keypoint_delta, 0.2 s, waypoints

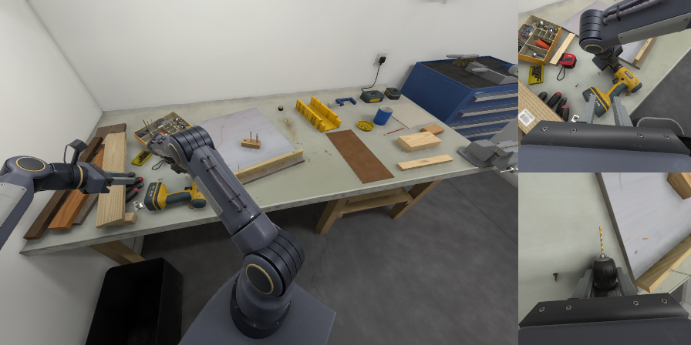R -269 670 585, 47 87 13, 87 -48 11, 42. L -433 488 403, 39 73 57, 83 0 -56, 30. Camera 707, 0 75 66, 100 0 0

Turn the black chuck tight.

R535488505439505491432543490 L501500500
